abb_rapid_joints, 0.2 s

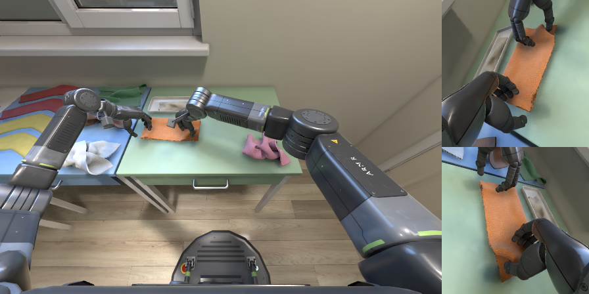R joints 83 0 -88 65 62 -52 26, 569 145 784, -2 -2 -100, 71 71 -3, 43, tips 15 18 124, 21 76 125, 4 76 125, -12 77 122, -28 79 110. L joints 49 47 -29 79 75 -74 -35, 568 339 788, -3 3 -100, -71 71 4, 45, tips 15 -17 125, 21 -77 126, 4 -78 126, -13 -78 122, -27 -80 110. Torso joints 215. Base. Head 0 48. Camera 130 3 1291, 58 0 -82, 0 -100 0
T_ROB_R: MoveAbsJ [82.9,-0.1,-88.4,64.5,62.2,-52.5,25.6], vmax, fine, tool0;
T_ROB_R: g_MoveTo 43.3;
T_ROB_R: Set_thumb [15.0,17.9,124.4];
T_ROB_R: Set_index [21.1,76.2,125.4];
T_ROB_R: Set_middle [4.1,76.3,125.3];
T_ROB_R: Set_ring [-12.4,76.9,121.9];
T_ROB_R: Set_little [-27.5,79.2,109.7];
T_ROB_L: MoveAbsJ [49.4,47.0,-29.0,78.8,74.6,-74.1,-34.8], vmax, fine, tool0;
T_ROB_L: g_MoveTo 45.5;
T_ROB_L: Set_thumb [14.8,-16.9,124.5];
T_ROB_L: Set_index [21.1,-77.1,125.6];
T_ROB_L: Set_middle [3.7,-77.5,125.7];
T_ROB_L: Set_ring [-13.0,-78.0,122.0];
T_ROB_L: Set_little [-27.5,-79.7,109.6];
Set_torso [215.4];
Set_base [0.0,0.0,0.0];
Set_head [0.1,47.9];

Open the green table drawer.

T_ROB_R: MoveAbsJ [82.8,0.3,-88.5,65.2,61.9,-52.6,25.9], vmax, fine, tool0;
T_ROB_R: g_MoveTo 51.2;
T_ROB_R: Set_thumb [14.9,13.2,124.4];
T_ROB_R: Set_index [21.1,79.9,125.4];
T_ROB_R: Set_middle [4.1,80.0,125.2];
T_ROB_R: Set_ring [-12.2,80.7,121.9];
T_ROB_R: Set_little [-27.8,82.9,109.7];
T_ROB_L: g_MoveTo 45.7;
T_ROB_L: Set_thumb [14.9,-16.6,124.5];
T_ROB_L: Set_index [21.1,-77.2,125.6];
T_ROB_L: Set_middle [3.7,-77.6,125.7];
T_ROB_L: Set_ring [-13.0,-78.2,122.0];
T_ROB_L: Set_little [-27.5,-79.9,109.6];
Set_base [0.1,0.0,0.0];
Set_head [0.2,48.0];
